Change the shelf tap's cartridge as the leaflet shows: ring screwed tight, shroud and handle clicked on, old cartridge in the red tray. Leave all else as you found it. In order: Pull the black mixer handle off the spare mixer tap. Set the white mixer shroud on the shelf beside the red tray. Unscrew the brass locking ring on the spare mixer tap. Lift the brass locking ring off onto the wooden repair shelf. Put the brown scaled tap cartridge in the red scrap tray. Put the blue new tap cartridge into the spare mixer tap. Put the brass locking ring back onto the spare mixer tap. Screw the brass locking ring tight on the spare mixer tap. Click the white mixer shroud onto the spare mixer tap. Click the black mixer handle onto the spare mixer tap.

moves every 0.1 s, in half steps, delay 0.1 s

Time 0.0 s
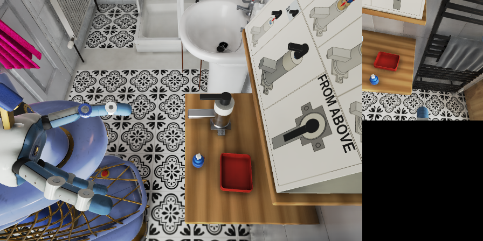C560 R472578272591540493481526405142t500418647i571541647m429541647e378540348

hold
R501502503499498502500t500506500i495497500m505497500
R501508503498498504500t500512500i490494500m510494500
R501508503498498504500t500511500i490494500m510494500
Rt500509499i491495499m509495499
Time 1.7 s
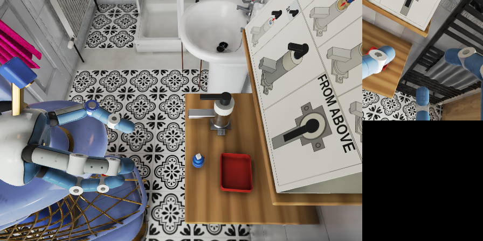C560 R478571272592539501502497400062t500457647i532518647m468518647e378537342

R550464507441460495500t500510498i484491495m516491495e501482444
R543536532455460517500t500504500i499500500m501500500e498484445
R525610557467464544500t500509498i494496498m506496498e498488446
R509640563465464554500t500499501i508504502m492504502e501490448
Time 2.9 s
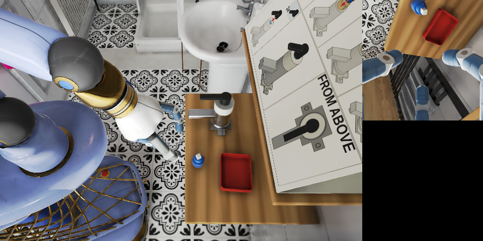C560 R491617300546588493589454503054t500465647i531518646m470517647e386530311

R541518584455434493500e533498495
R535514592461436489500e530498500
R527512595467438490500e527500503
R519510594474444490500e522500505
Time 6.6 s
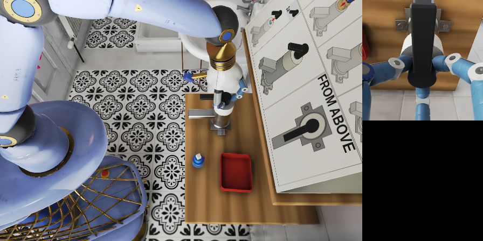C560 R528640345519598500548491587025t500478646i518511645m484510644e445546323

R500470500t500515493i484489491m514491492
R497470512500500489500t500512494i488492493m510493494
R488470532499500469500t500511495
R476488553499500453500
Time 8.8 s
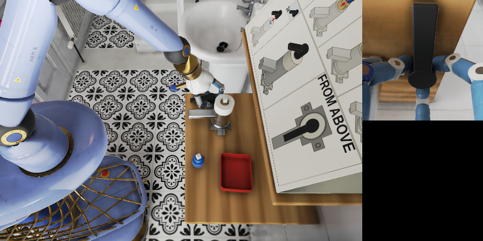C560 R521669365546589501543477587026t500478645i518511645m483510644e442552345

Rt500498500i502500499m498500499
Rt500497500i502501499m498501499
Rt500491501i507503500m492504501
Rt500489502i508504501m492504502
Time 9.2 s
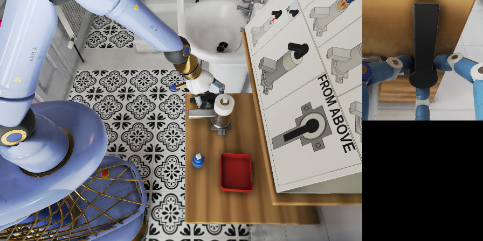C560 R521669365546589501543477587030t500477644i521513645m481511644e442552345

Rt500488503i506503502m493504503
Rt500489503i505502502
R496490498t500484502i510505502m493504501
R493470497t500476501i516509501m489506500
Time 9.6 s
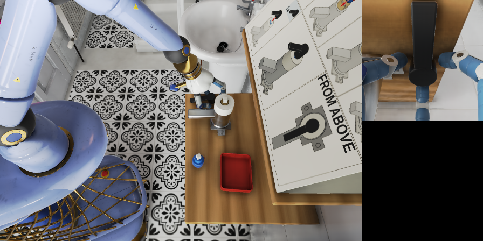C560 R521668365546589501543477587045t500470645i526515646m473515647e442552345

R492444494501500498500t500480500i514508500m488507500
R492422492501500494500t500496500i507504500
R496408489500500491500t500504500i501501500
R499400487498500490500t500506500
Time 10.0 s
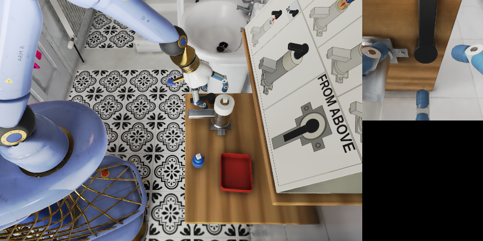C560 R520657364548588501543476587080t500447647i541524647m462522647e436546340

R501400483500500491500
R505400480500500491500t500502500
R514416469500500500500
R521442459499500513500
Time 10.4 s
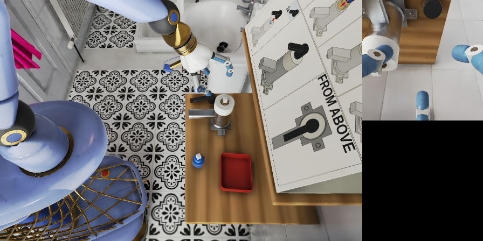C560 R520635361554584501541473587077t500453647i540524647m460523647e425537331

R529482449499502528500
R531524446501500542500
R528558451502500545500
R522576461502500536500
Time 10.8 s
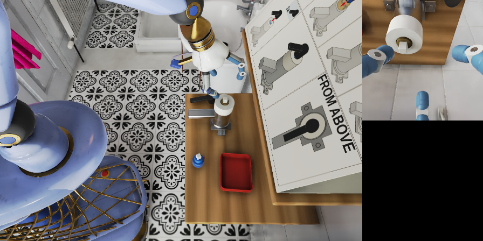C560 R525630350537593500545482587077t500454647i540524647m460523647e433539324

R513574475500500520500
R506560487500500509500
R500536496
R498514499
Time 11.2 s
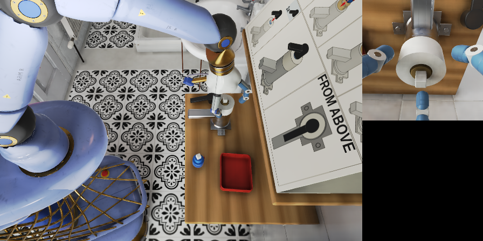C560 R528646345519598500548490587076t500454647i540524647m460523647e447547324

hold
hold
Rt500501500m501500500
R500500500t500506500i495497500m505497500
R500502500500502500500t500512500i490494500m510494500
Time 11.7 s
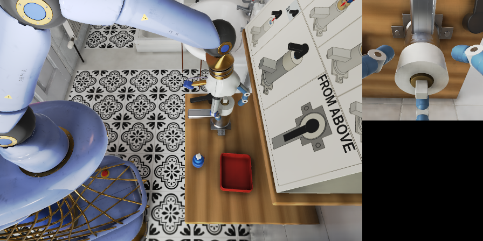C560 R528647345519598500548490587076t500455647i540523647m460523647e447548324

Rt500512500i490494500m510494500
R500498500t500504500i496497500m504498500
R500498500t500505498i494496498m506497498
Rt500513495i484491494m515491494
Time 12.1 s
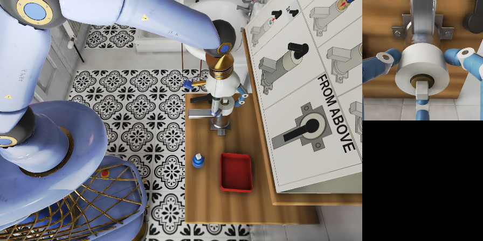C560 R528647344519598500549490587057t500463647i532519647m469518647e447548324

Rt500522492i475486489m524486489
R500496500i475486489
R500488500i476486489
R500478500
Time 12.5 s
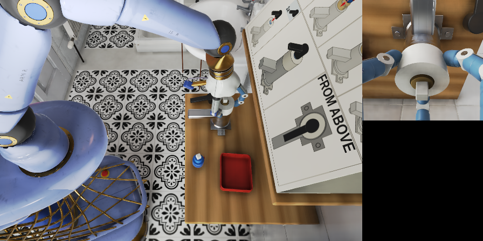C560 R528648345519598500549490587052t500465646i530518646m472516645e447548324

R500468500i477485489
R500458500
R500448500
R498446495499502497500
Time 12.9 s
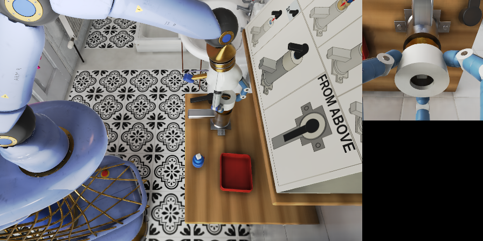C560 R528639345519598500548490587052t500465646i529518646m472516645e445546323

R490464469500508485500
R479484440502514470500
R468504415503520464500
R463520402504524462500
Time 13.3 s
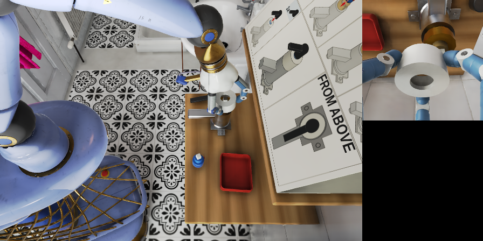C560 R525633335534594500553481583052t500465646i529518646m472516645e435540320

R463532400506524472500
R465538401507524484500
R471546404506524501500
R474552407506522516500i478484490
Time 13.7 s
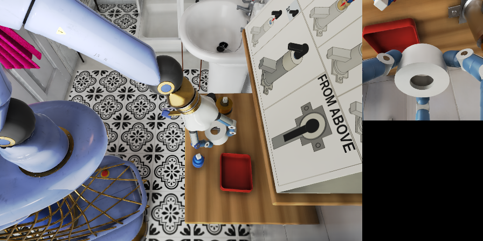C560 R519641313549587496563467571052t500465646i529518646m472516645e425534315

R476558411506522527500
R477562413504524535500
R480568421503522537500m520486491
R484572432501518531500
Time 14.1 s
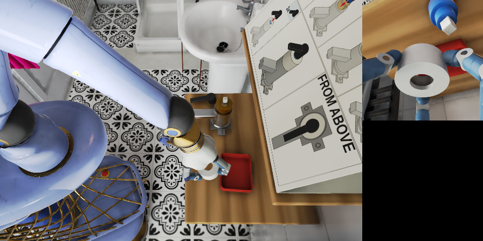C560 R513654294529595493579480558052t500465646i530517646m473516645e434538308

R490564454499512522500
R493552477500506511500
R495534491
R499518497
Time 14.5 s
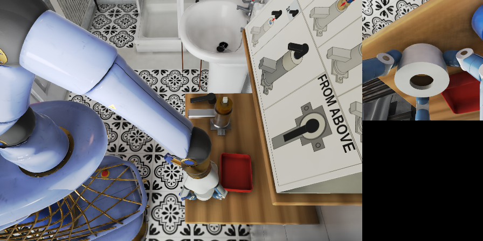C560 R511667285515599492585491551052t500465646i530517646m472516645e447546304

R500508500
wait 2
Rt500516495i483488493m516490494
R500498500t500505498i494496498m506496498
R500496500t500499500i501500500m499500500
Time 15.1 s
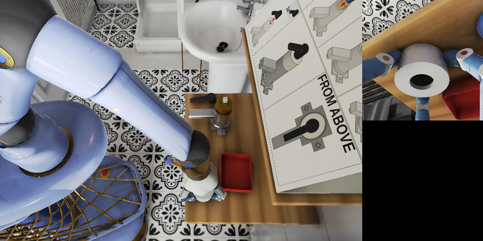C560 R511669285515598492585491551052t500465646i530517646m472516645e448547304

Rt500499500i501501500m499501500
Rt500499500i501501500m499501500
Rt500498500i501501500m498501500
R500498500t500495500i505503500m494503500
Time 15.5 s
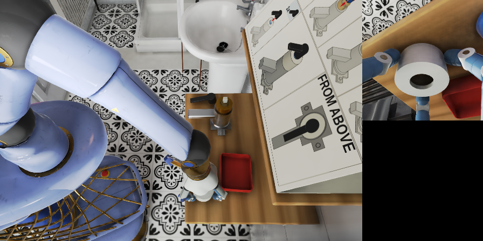C560 R511668285515598492585491551057t500462646i532519646m470517645e448547304

Rt500492500i507504500m491505500
Rm492505501
Rt500497500i504502500
Rt500501501i501500501m499501501
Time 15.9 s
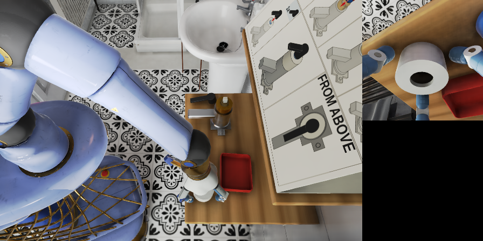C560 R511668285515598492585491551073t500454646i538522646m462522646e448547304

R499486502t500501500
R498464505501502498500t500501500
R488438517501504487500
R478416534502504475500
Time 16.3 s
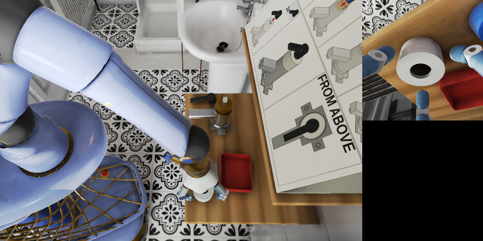C560 R511663286517598492586489550073t500455646i539522647m462522647e445545304

R469408554504506462500
R465412568506508457500
R478424580507510464500
R502440593510512478500
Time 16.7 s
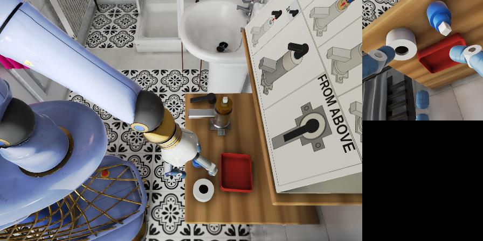C560 R505643298544590493582464545073t500455646i538522647m462522647e421533309

R532460600512514497500
R552476600514516513500
R566486597512516523500
R570490599512514527500
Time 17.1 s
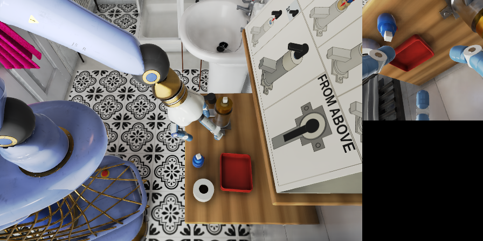C560 R512635320542591496586461532073t500455646i538522647m462522647e417532314

R571496597514522528500
R569504595516536527500
R553518572518558523500
R530534540519578515500
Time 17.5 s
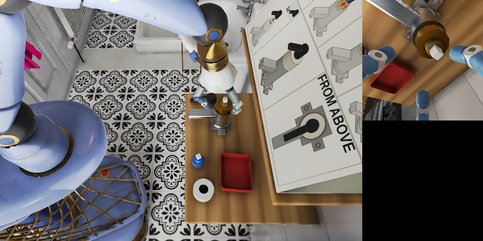C560 R525636341521598499598479507073t500455646i538522647m462522647e437541324

R513538515517590510500
R505536502514594508500
R501530498510594507500
R501522498508594506500
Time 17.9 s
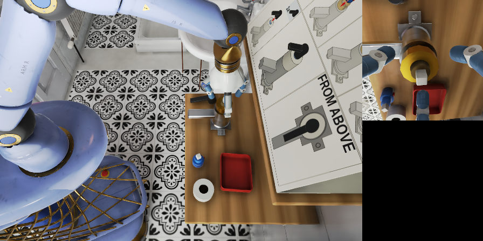C560 R528644345511599500581491442073t500455646i539522647m462522647e447550331

R500514500508594506500
R502508501506592505500
R501504498505578504500
R500502500504558502500
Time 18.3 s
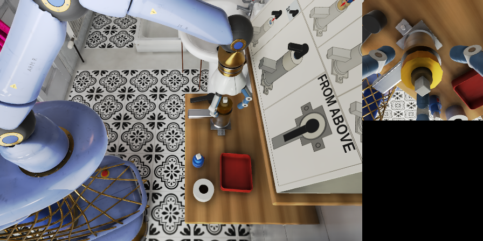C560 R528647345505600500525498403073t500455646i539522647m462522647e449554336

R500502500502534501500
hold
R500500500500502500500
hold
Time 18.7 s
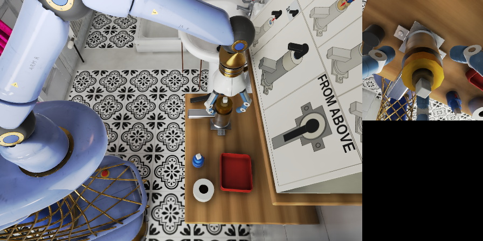C560 R528647345504600500504500400073t500455646i539522647m462522647e450555338

Ri499500500m500499500
R501500498500498500500t500506500i494497500m505497500
R501500498500496500500t500512500i490494500m510494500
R500500500500496500500t500512500i489494500m511494500
R500498500500496500500t500512500i489494500m511494500
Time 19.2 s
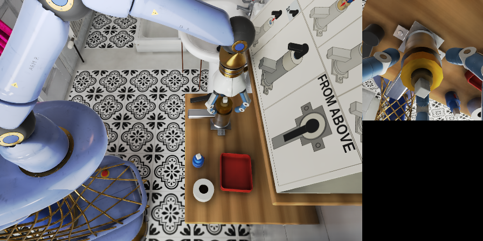C560 R528647345504600500506500400058t500464647i532518647m468519647e450555338

R500498500500494500500t500505500i496497500m505497500
R500500500500492500500t500505498i492495496m510494496
R500500500500484500500t500515493i480488489m523487488
R500500500498472499500t500525488i470483481m534481480
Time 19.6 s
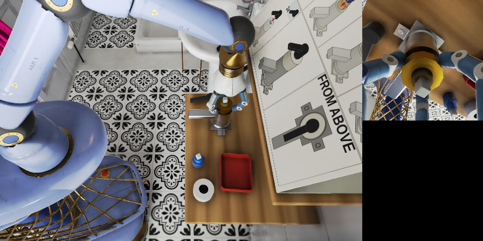C560 R528647345504600500511500401046t500469646i525515646m471516647e450555338

R500498500497444501500t500525488m534482480
R500496500497412501500
R501496498496392500500
R501496498496386500500t500523489
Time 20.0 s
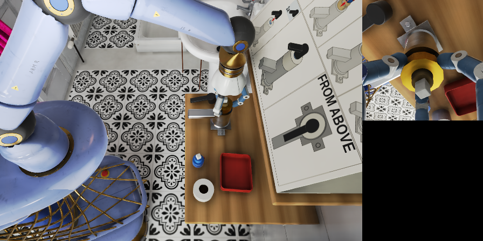C560 R528647345504600500558498419043t500471645i524514645m472515646e451554335

R501498498496386500500
R503498497496386500500
R503496497496386500500
R503496497496386500500
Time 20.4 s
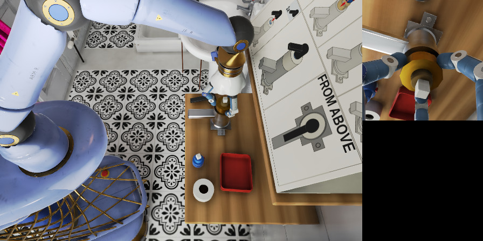C560 R527647345504600500600496492043t500470645i524513645m472514646e452553329

R503496497496384500500i472485484m534485481
R503498497496384500500
R505498498496386498500
R505496498496386498500
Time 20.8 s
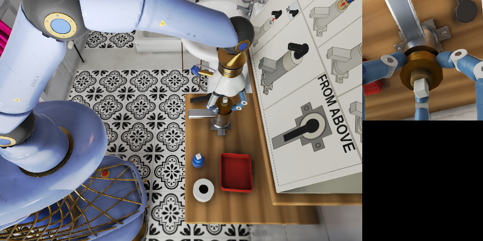C560 R527647345503600500570497571043t500470645i525512645m473515646e453553324

R507496499495386498500
R506498501495386498500
R506498501496386500500t500525489i468487484m530483482
R506498501496386500500
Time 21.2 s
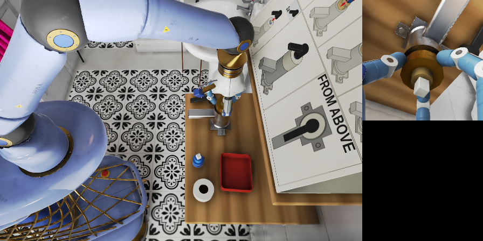C560 R527647344504600500492500600043t500470645i527512645m475516646e455553318

R506498501496386498500
R505498502497386497500
R505498502496384498500i467487483m530481481
R503498503496386498500
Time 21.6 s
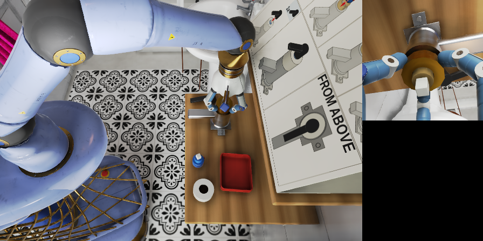C560 R527647344503600500419503559043t500471645i527513645m475516646e457555313

R503498503498416499500
R503498503499462497500
hold
R503498503501498498500
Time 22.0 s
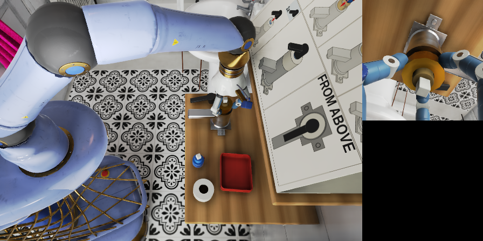C560 R528647344504600499401504513043t500472645i525515645m473516646e458556309

hold
hold
R500500500500500500500
hold
hold
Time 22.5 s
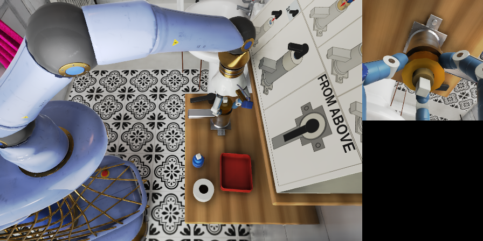C560 R528647344503600500401503512043t500472645i525515645m473515646e458556309

Rt500522490i469484483m533482480
hold
R500500500500500500500
hold
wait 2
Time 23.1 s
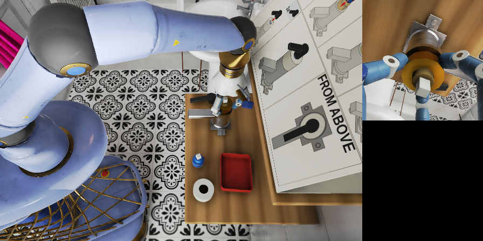C560 R528647344503600499401503512043t500472645i525515645m473515646e458557309

R501498503501504498500t500515494i479489491m523488489
R502498505502506496500t500504499i495497499m506497499
R502498505502508496500t500499500i500501500m499500500
R501498503501510498500t500499500i500501500m498500500
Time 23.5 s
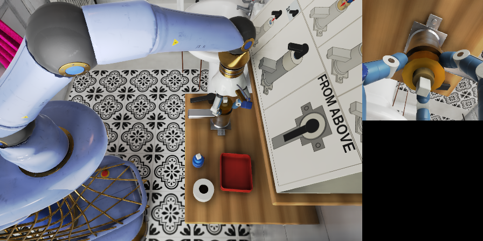C560 R528647344504600500401504515045t500471645i527516646m473517647e458556309

R499500502501518498500t500498500i500501500m498500500
R497500501501534498500t500498500i500501500m498500500
R497500501503566499500t500497500m497501500
R500500500504596500500t500497500i500501500
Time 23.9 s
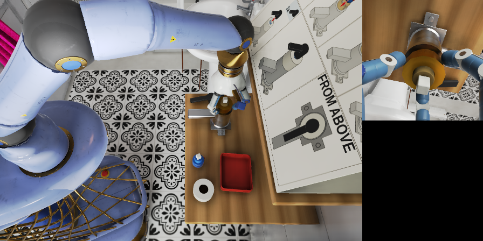C560 R528647345505600500407504536050t500468646i529517646m471517647e457555310

R500498500504608500500t500499500
R500498500504612500500
R500498500504612500500
R500500500504612500500t500499500i501500500
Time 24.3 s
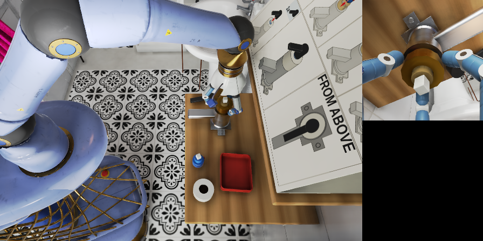C560 R527647345504600500463501593053t500467646i529518646m468518647e455554315

R500500500504612500500t500498501i502501500
R500500500503612499500t500498501
R500498500503612499500t500498501i502501501
R500498500504612500500
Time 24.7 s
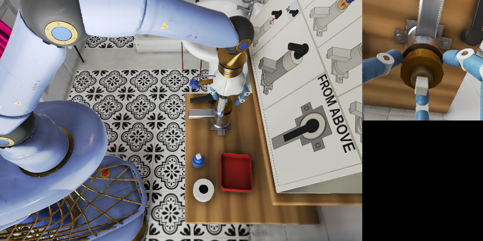C560 R528647345504600500545498589056t500465646i530518646m468518647e454553321

R499500497504612500500t500499500i501500500
R501500498504610500500m500501500
R500498500505612498500
R500498500503612499500
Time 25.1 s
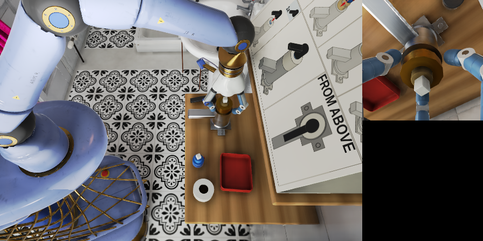C560 R528647345504600500597496525057t500463647i531519646m468518647e452553326

R500500500503612499500
R500500500504612500500
R498500499505612498500
R498500499505610498500
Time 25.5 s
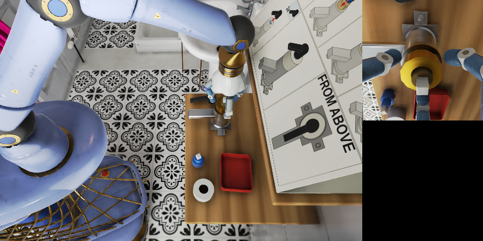C560 R528646344504600500582497443057t500463647i532519646m469519647e451553331

R500500500504610500500
R500498500504612500500
R500500500503612499500
R500500500503612499500
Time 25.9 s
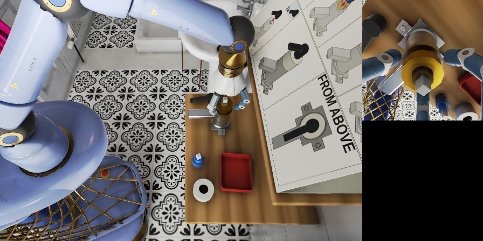C560 R527647345504600500512500401057t500463647i532519646m468519647e450554337

R500498500504612500500
R500500500504604500500
R500500500503564499500
R500500500501522498500
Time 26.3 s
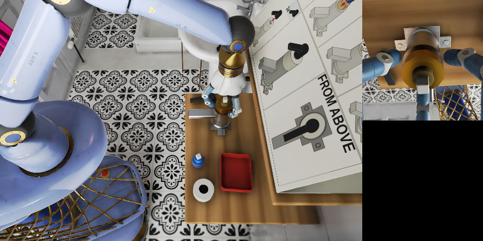C560 R528647345504600500439503421057t500463647i532519646m468519647e449556342

hold
hold
Rt500503500i498499500m502498500
R500498500500496500500t500508500i493496500m507495500
R500498500497490501500t500501500i499499500m502499500
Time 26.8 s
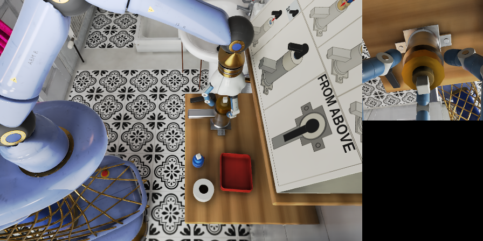C560 R527647345505600500436503423057t500464647i531518646m469519647e448556343

R500500500497486501500t500506498i492495498m508495497
R500500500500476500500t500511496i486491495m515492494
R500500500500462500500t500516495i481488492m520489492
R500498500497432501500
